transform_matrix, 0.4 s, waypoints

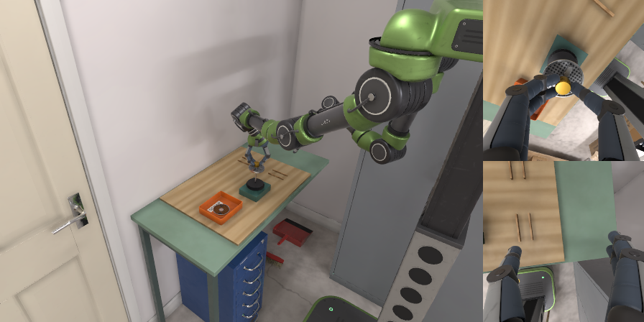R 530 -346 1024, 41 -11 -91, -3 -99 11, 126, tips 0 -75 145, 12 74 147, -12 74 146. L 605 -48 1031, 0 0 -100, -91 -42 0, 16, tips 0 19 145, 12 -14 146, -12 -15 146. Base. Camera -57 962 1795, 50 -68 -53, -80 -60 2
right matrix: 0.914 -0.026 0.406 0.530 0.021 -0.994 -0.112 -0.346 0.406 0.111 -0.907 1.024; gripper: 0.126; thumb: 0.000 -0.075 0.145; index: 0.012 0.074 0.147; middle: -0.012 0.074 0.146
left matrix: 0.419 -0.908 -0.005 0.605 -0.908 -0.419 0.004 -0.048 -0.006 0.003 -1.000 1.031; gripper: 0.016; thumb: 0.000 0.019 0.145; index: 0.012 -0.014 0.146; middle: -0.012 -0.015 0.146
base: 0.000 0.000 0.000

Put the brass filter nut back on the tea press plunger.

right matrix: 0.914 -0.026 0.406 0.531 0.021 -0.993 -0.112 -0.346 0.406 0.111 -0.907 1.024; thumb: 0.000 -0.075 0.146; index: 0.012 0.074 0.146
left matrix: 0.947 -0.321 -0.003 0.607 -0.321 -0.947 0.001 -0.048 -0.003 0.000 -1.000 1.030; gripper: 0.022; thumb: 0.000 0.021 0.145; index: 0.012 -0.018 0.146; middle: -0.012 -0.017 0.146
